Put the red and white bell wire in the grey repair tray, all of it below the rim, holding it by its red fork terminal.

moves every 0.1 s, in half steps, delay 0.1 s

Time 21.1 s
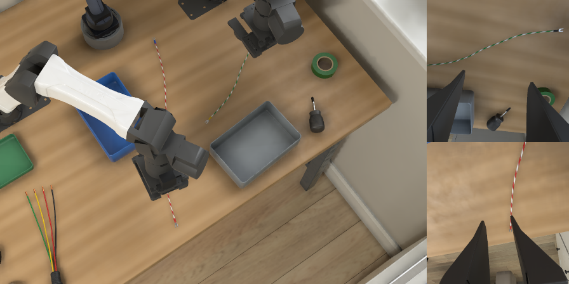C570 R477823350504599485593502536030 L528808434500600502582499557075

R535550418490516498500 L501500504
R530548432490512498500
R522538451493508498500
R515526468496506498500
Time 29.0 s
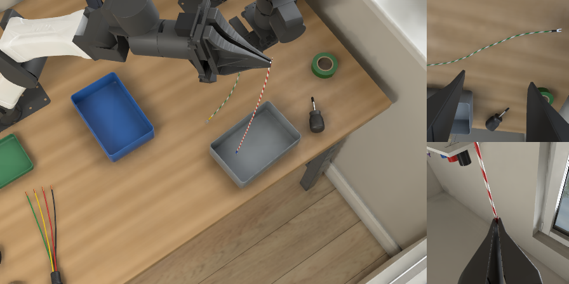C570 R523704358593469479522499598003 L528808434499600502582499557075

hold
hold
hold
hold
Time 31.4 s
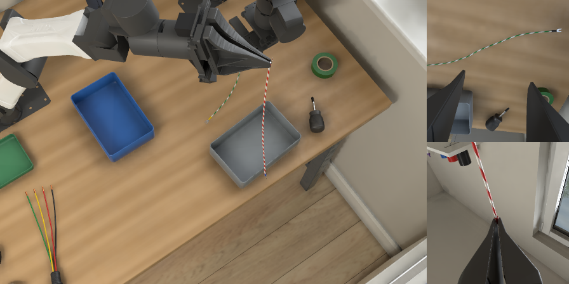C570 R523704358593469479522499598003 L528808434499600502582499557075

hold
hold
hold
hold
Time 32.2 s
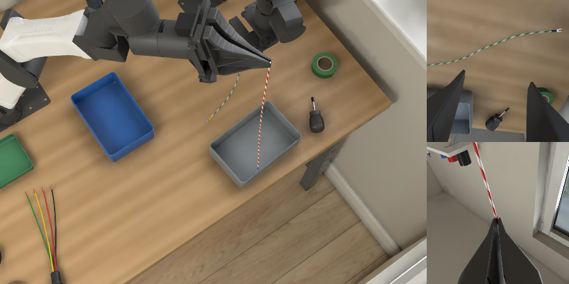C570 R523704358593469479522499598003 L528808434499600502582499557075

hold
hold
hold
hold
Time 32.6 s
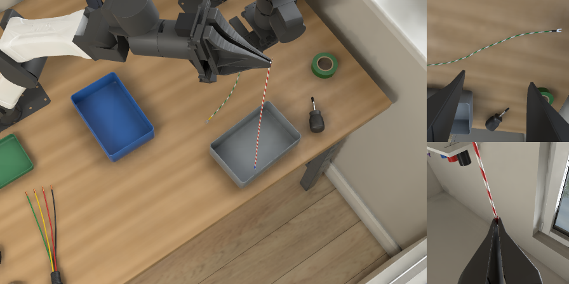C570 R523704358593469479522499598003 L528808434499600502582499557075

hold
hold
hold
hold
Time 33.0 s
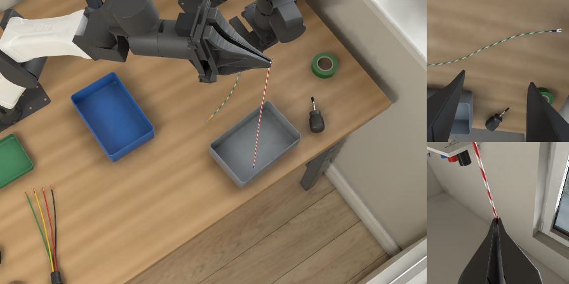C570 R523704358593469479522499598003 L528808434499600502582499557075

hold
R513524507
R525546516
R535574528
R544586539
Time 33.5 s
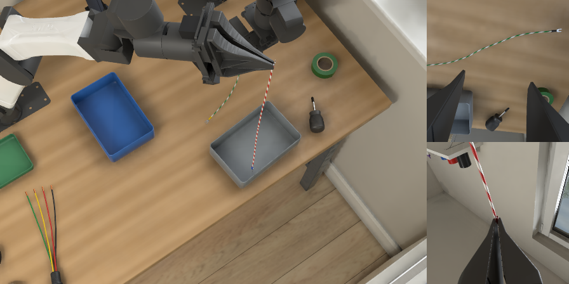C570 R525709359593469479522499598003 L528808434499600502582499557075

R548588541499496498500
R550584537499494496500
R548574525500490497500
R551570516500486500500
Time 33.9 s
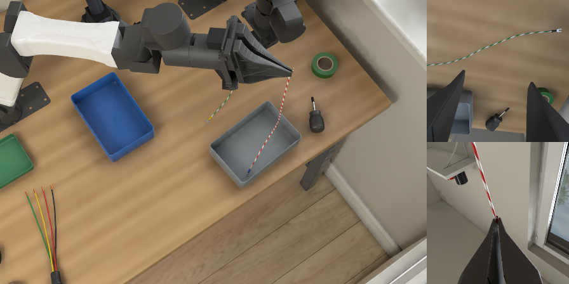C570 R536728366594470481519499598003 L528808434499600502582499557075

R546568509501484504500
R539576510502480512500
R523584507502482519500
R506592508502484524500
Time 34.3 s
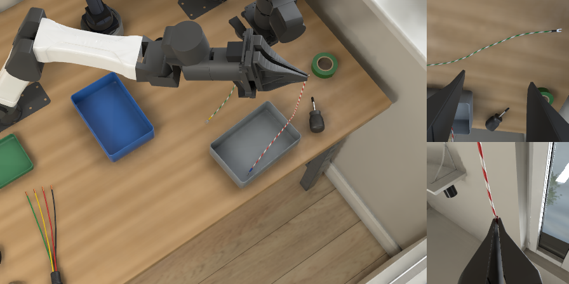C570 R544739369596472492509499600003 L528808434499600502582499557075

R486602511500484528500
R467606516498484530500
R448596516494486528500
R437582514493486526500
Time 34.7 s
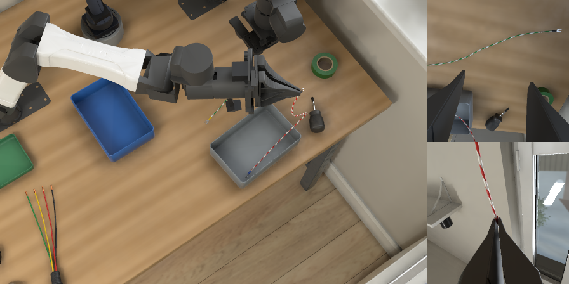C570 R542759371599490502497499600003 L528808434499600502582499557075

R427570505492486525500
R424562494489486524500
R425552480489484524500
R428544471487484526500
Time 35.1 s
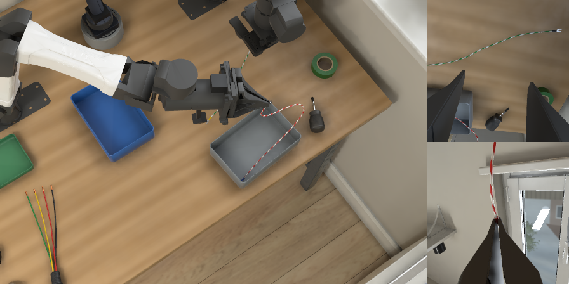C570 R529774373599508512488504599003 L528808434499600502582499557075

R436530464486484524500
R444518463484484525500
R459508461483484524500
R474498464481484521500
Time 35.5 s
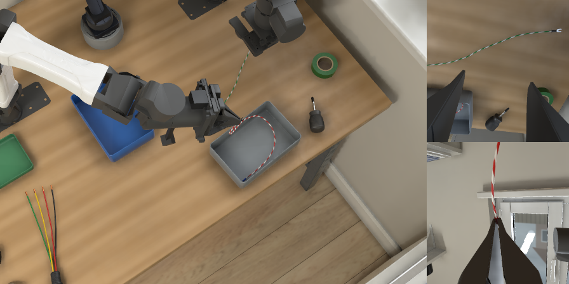C570 R517782366594527521475510596003 L528808434499600502582499557075

R490498472478484518500
R505504481478482518500
R517514492479482519500
R526520500477484519500
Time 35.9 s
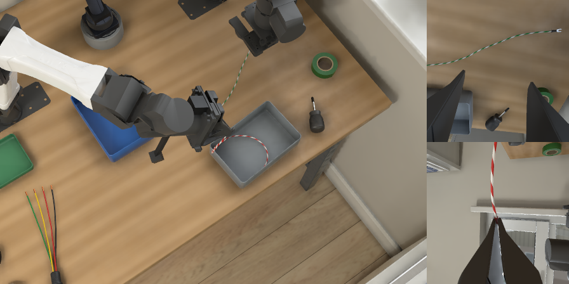C570 R514782361587542527462519591003 L528808434499600502582499557075

R534530514475482517500
R543536527476480514500
R547548537476480514500
R549558545473482514500
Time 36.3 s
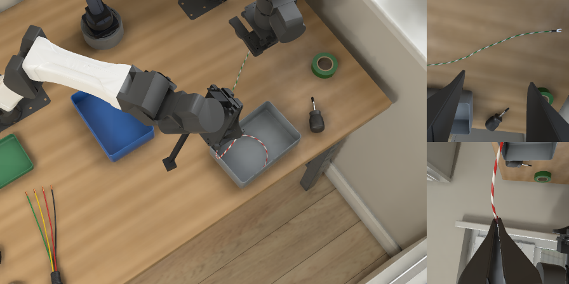C570 R520786363578556529449528581003 L528808434499600502582499557075

R549570548472480513500
R548582551472480510500
R547592549471480508500
R546596548471478505500
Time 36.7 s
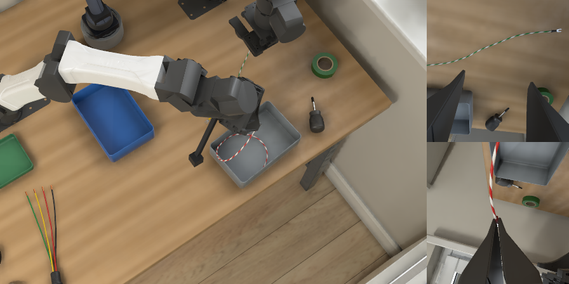C570 R530799372569567527437538567003 L528808434499600502582499557075

R545600541470476504500
R542604533470478504500
R538604518470478504500
R535602508471476503500
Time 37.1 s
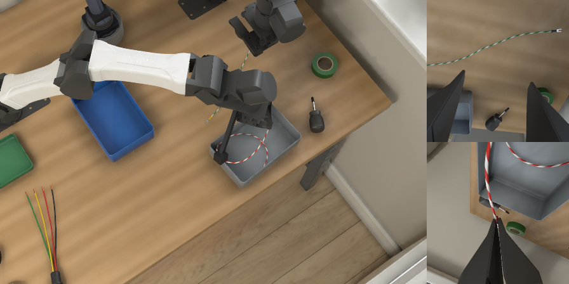C570 R539817379564573523427549548003 L528808434499600502582499557075

R531594501472476500500
R527580496473478498500
R519560495478482498500
R512542496482484497500
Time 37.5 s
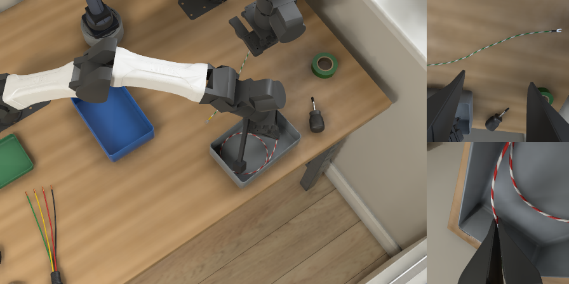C570 R546835380561578518421556526003 L528808434499600502582499557075

R506524498489490499500
hold
hold
hold
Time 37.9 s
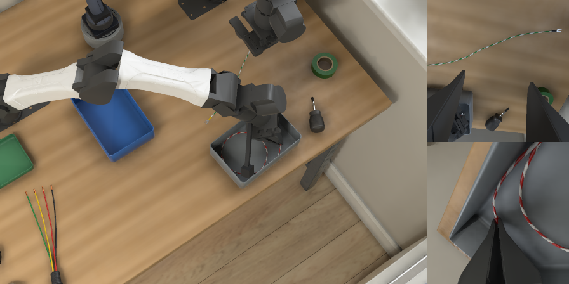C570 R548839379561578515421559516003 L528808434499600502582499557075

hold
hold
hold
hold
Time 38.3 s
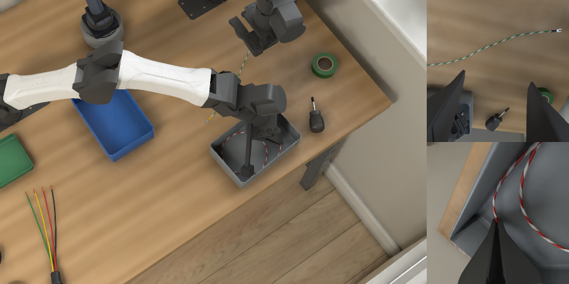C570 R548839379561578515421559516003 L528808434499600502582499557075

hold
hold
hold
hold
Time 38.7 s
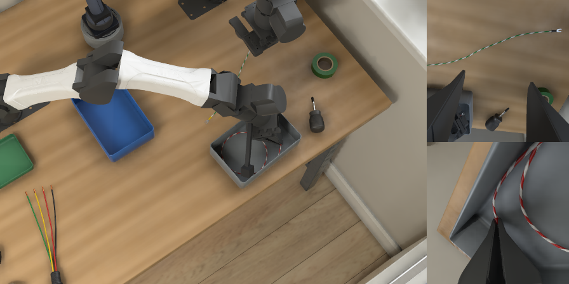C570 R548839379561578515421559516003 L528808434499600502582499557075

hold
hold
hold
hold
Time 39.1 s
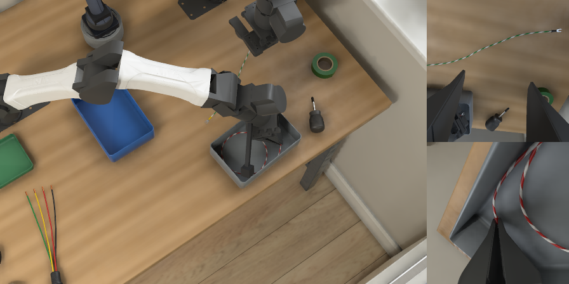C570 R548839379561578515421559516003 L528808434499600502582499557075

hold
hold
hold
hold
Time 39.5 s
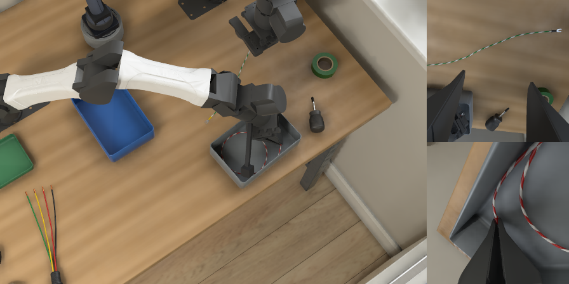C570 R548839379561578515421559516003 L528808434499600502582499557075

hold
hold
hold
hold
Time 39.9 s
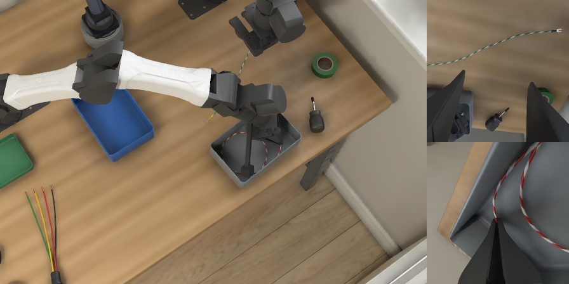C570 R548839379561578515421559516003 L528808434499600502582499557075

hold
hold
hold
R497512503500500503512
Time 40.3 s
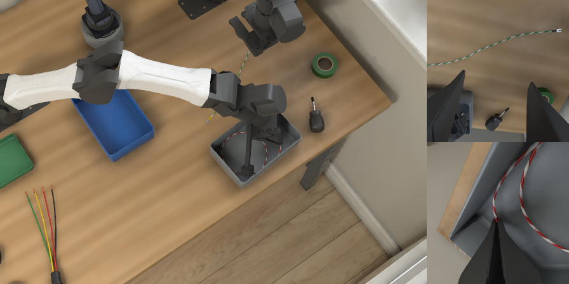C570 R548839379561578515421559516003 L528808434499600502582499557075

hold
hold
R491520502
R491516502
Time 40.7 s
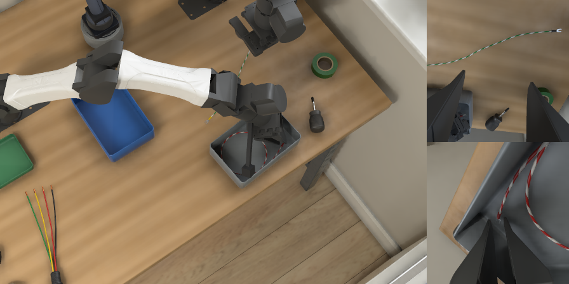C570 R548838379562577515422560516015 L528808434499600502582499557075

R487504503
R483486501
R476462502499500506503
R467438501500500503508
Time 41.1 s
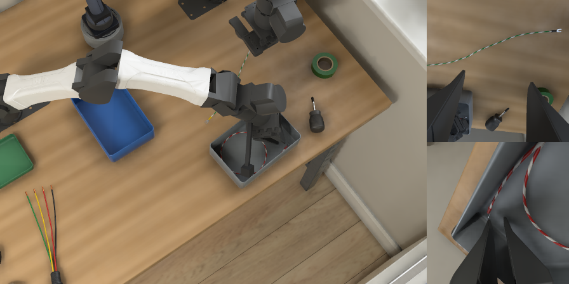C570 R547837378561578515421559516015 L528808434499600502582499557075

R453426499503504500500
R436430500504508499510
R416442504506514501500
R403460506505516503510
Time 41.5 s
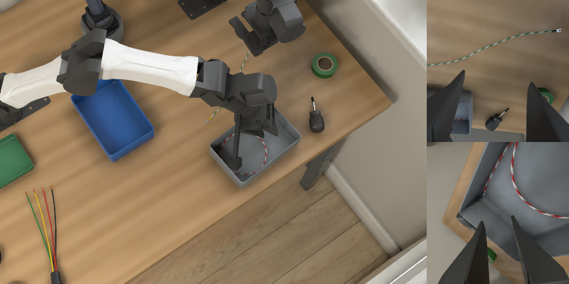C570 R538826378560579515420557519033 L528808434499600502582499557075

R397472503507518505500
R395480507507520505510
R397480509508520504500
R396480511508518504511
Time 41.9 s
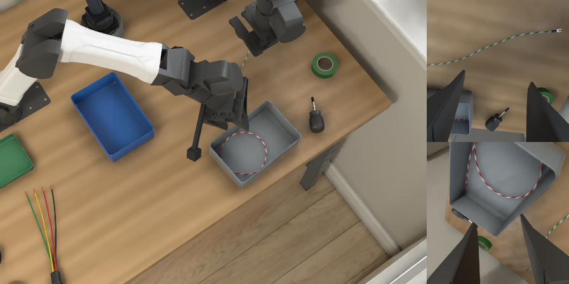C570 R519819380559580511421554531053 L528808434499600502582499557075

R398478510508518504500
R401478510507518505508
R407478508507516505500
R419482508505514503503
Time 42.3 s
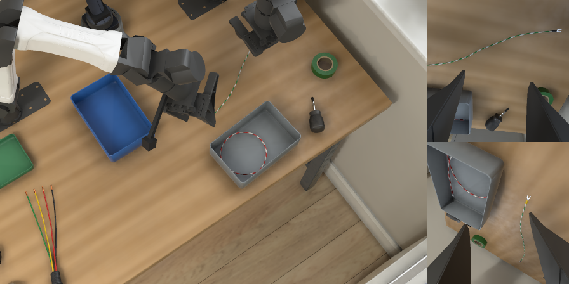C570 R498815382558581508425549543072 L528808434499600502582499557075

R441488506504510502500
R463494504503506503500
R478498502501504502500
hold
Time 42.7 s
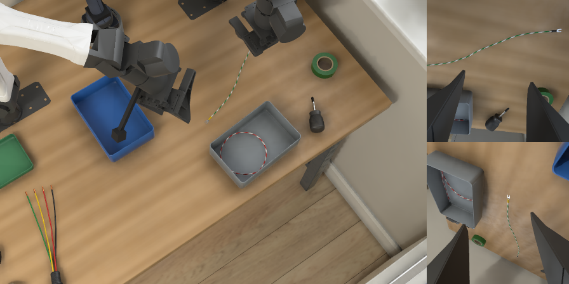C570 R486812383557582507427546550075 L528808434499600502582499557075

hold
hold
hold
hold
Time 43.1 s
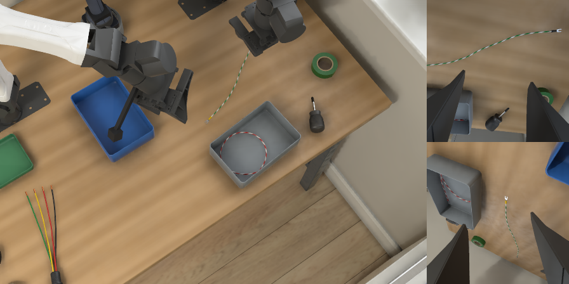C570 R485813383557582507427546551075 L528808434499600502582499557075

hold
hold
hold
hold
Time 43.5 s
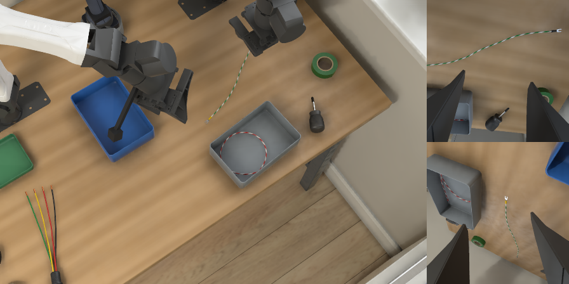C570 R485813383557582507427546551075 L528808434499600502582499557075

hold
hold
hold
hold
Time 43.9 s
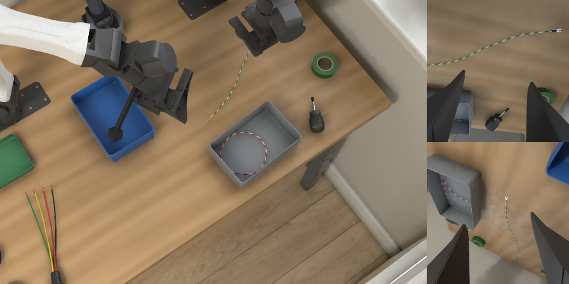C570 R485813383557582507427546551075 L528808434499600502582499557075

hold
hold
hold
hold
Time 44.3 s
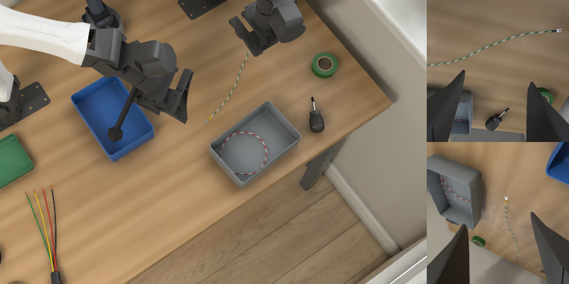C570 R485813383557582507427546551075 L528808434499600502582499557075

done
